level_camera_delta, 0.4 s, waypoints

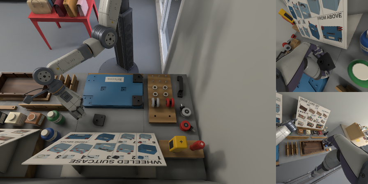R -431 258 571, 0 100 0, -63 0 -78, 96, tips 15 -12 123, 21 106 124, 4 106 125, -13 107 122, -28 104 102. L -295 654 254, 0 100 0, -81 0 59, 52, tips 14 -12 124, 24 -79 126, 6 -79 126, -10 -43 56, -22 -42 51. Base. Camera 723, 1 87 49, 100 -1 0

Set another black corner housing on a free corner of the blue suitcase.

R500500500500500500500 L505499519500565500485t501477497i499512499m500511498r500500500l500500500 B500500500
